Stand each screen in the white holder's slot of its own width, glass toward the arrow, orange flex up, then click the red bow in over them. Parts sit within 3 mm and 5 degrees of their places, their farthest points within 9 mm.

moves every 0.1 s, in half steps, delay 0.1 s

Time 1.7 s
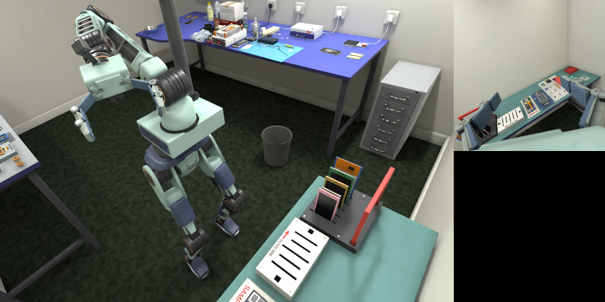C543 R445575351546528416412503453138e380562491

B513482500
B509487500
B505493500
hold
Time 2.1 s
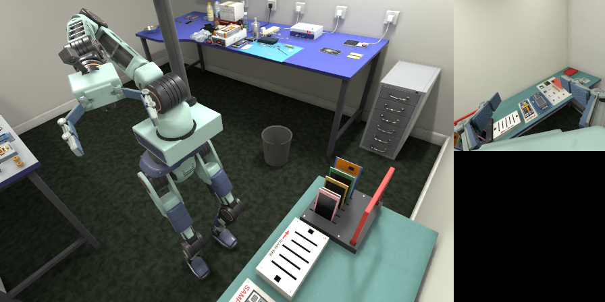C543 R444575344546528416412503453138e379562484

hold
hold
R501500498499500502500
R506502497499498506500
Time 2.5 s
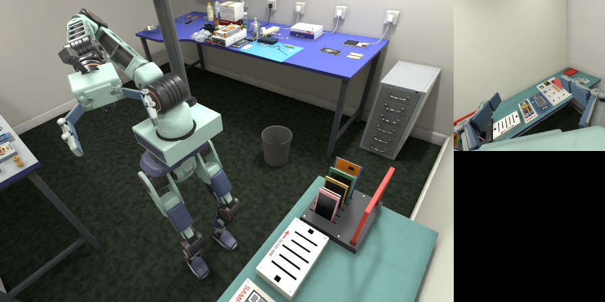C543 R444575344546528416412502453138e379562484

R515504497498494512500
R523504495497492521500
R532506492496490528500
R541508491493486535500
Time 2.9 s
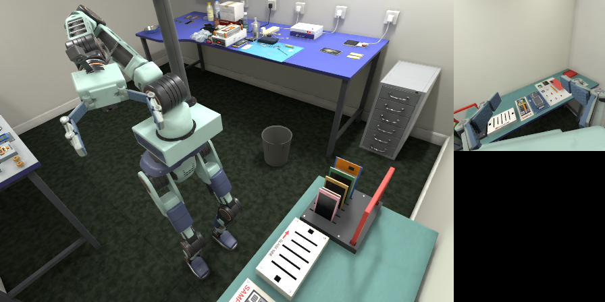C543 R449576343546533418415488448138e380556480

R549510490490482543500
R559510489489478549500
R569512490487476552500
R579516493485472558500
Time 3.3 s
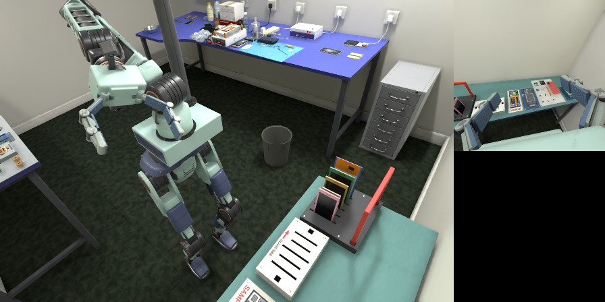C543 R462578340545543422435456438138e385544470

R589518496483466561500
R596522500481462565500
R605524505478458565500
R616528513475454566500
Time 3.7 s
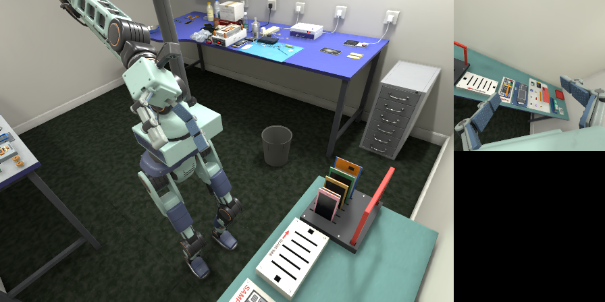C543 R483583340542554427483426436138e396531456

R622532519473452567500
R628538529471448566500
R629544539472446564500
R630548550471442562500
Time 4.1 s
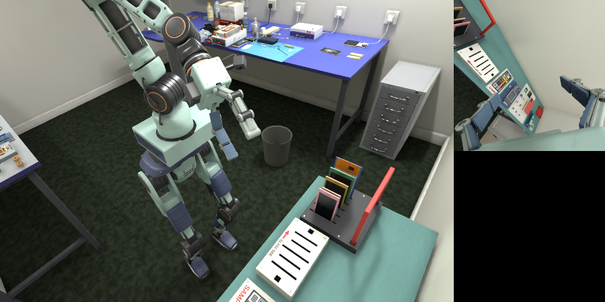C543 R507590345540559430537420453138e411522447

R631554560470440559500
R628558570470440554500
R619562578472442551500
R611566585473444545500
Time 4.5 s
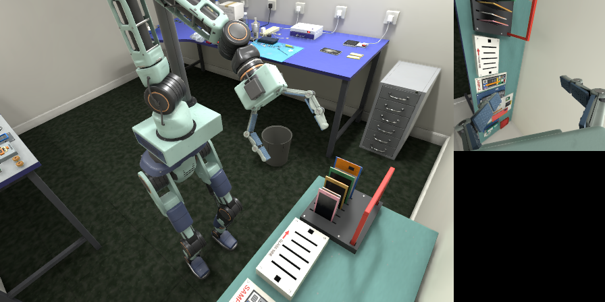C543 R538604361543563435584446503138e439515437

R601568591475444541500
R590568594477446538500
R577566592478450531500
R563562589483454527500
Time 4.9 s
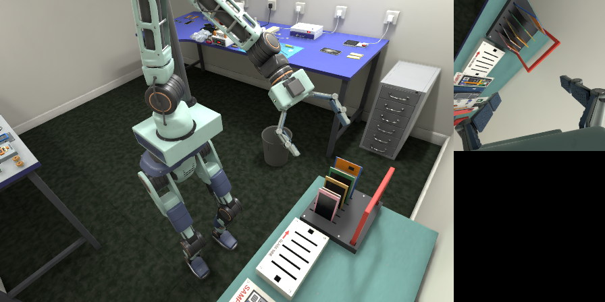C543 R558619381549565441586476545138e458517434

R554558584485458524500
R543552576487464520500
R534544564489470517500
R523534549492476511500
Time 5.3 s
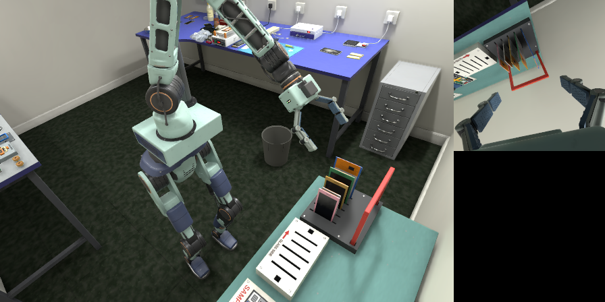C543 R568630397553567448573496568138e470520435

R515524535496484507500
R506514522498490504500
R502504508499496502500
R500500500
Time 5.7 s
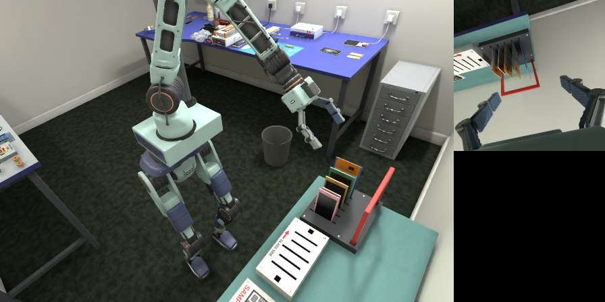C543 R570634403555568451567500574138e473521436

hold
hold
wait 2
R499500497
hold
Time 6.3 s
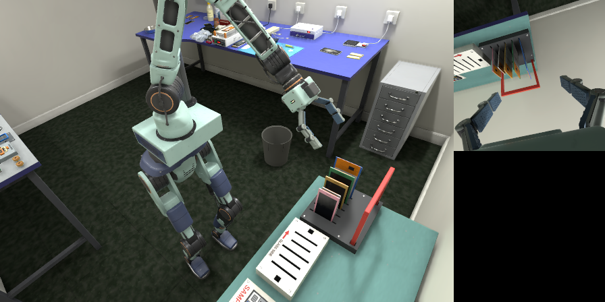C543 R570634402554568451567500574138e474521436

hold
hold
R504506497500500500460
R506512494500500500460
R510520490500500500460
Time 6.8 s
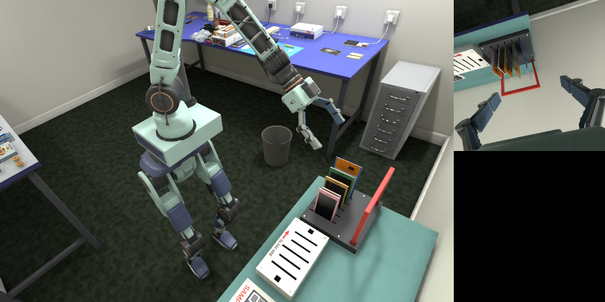C543 R570635402554568451567500574134e475521436

R514524487500500500460
R515528485500500500460e531514501
R514530487501500498460
R512526491501500498460
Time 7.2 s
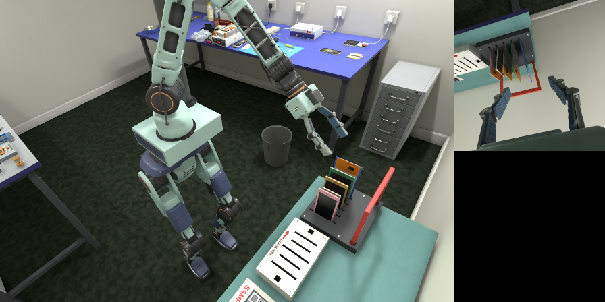C543 R573639399554568451567500574087e480523435

R510520490500500500460
R507514492500498500460
R505508496500500500470
R501504498
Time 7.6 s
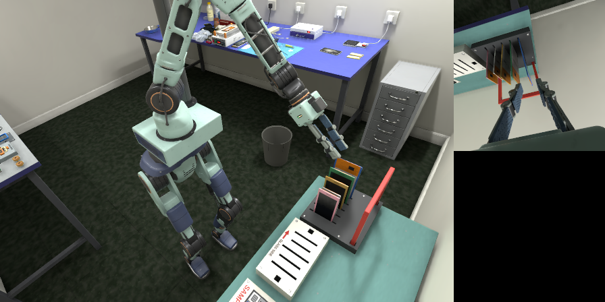C543 R575644397555568451567500574029e485526435

R500502500500500500500
R500500500
hold
R500500500
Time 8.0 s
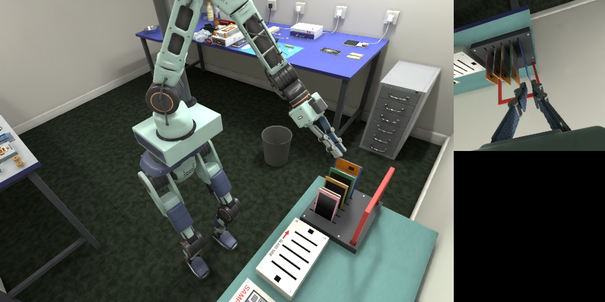C543 R575645397555568451567500574014e485526435

R503508499
R507514499
R507518499
R504522497
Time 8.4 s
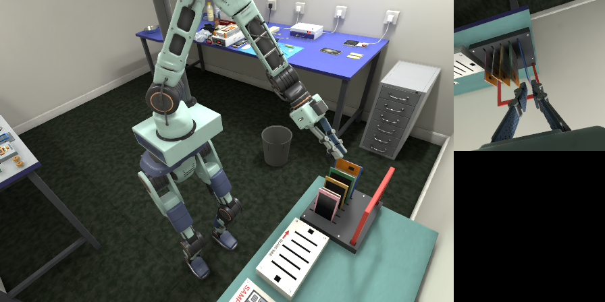C543 R576647397554568451567500574014e487527434

R502532492
R501540489
R500534491
R500520496
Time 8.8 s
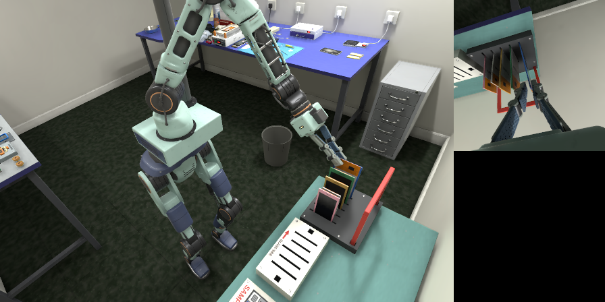C543 R577655395554568451567500574014e494531432

hold
hold
hold
R498500499500500500486
hold
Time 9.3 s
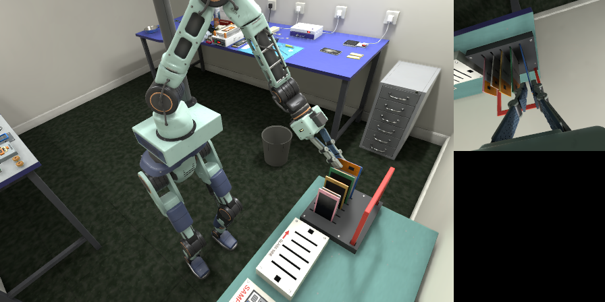C543 R577655395555568451567500574012e494532432

hold
hold
hold
hold
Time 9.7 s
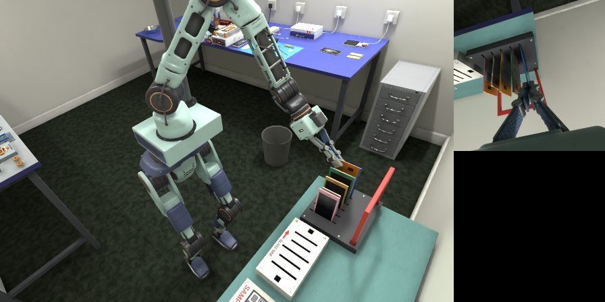C543 R576655394555568451567500574002e494532432

hold
hold
R500488500
R500472500
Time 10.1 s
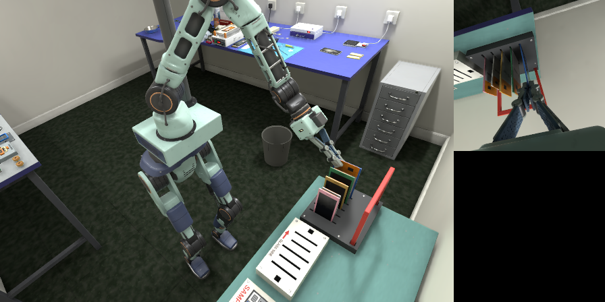C543 R577655394555568451567500574001e494531432

R500448500
R500426500
R495408504497500496500
R492396507494500494500
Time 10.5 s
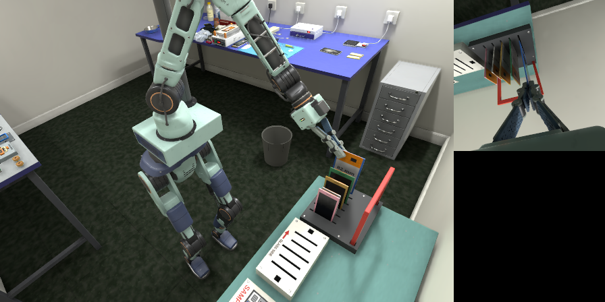C543 R576642395555568451567499574001e486527434

R490394510492500493500
R487396507493500492500
R478406490493500492500
R464418474494500494500
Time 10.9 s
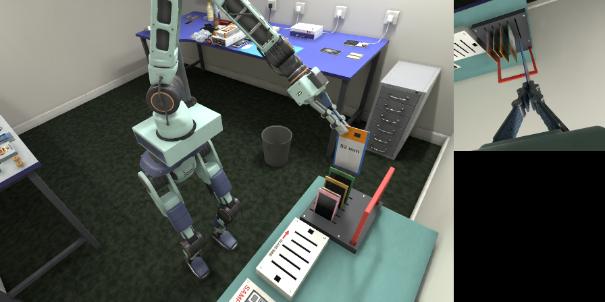C543 R573617395559562448567499575001e464518436

R448454449
R436488429
R432512420
R431520421
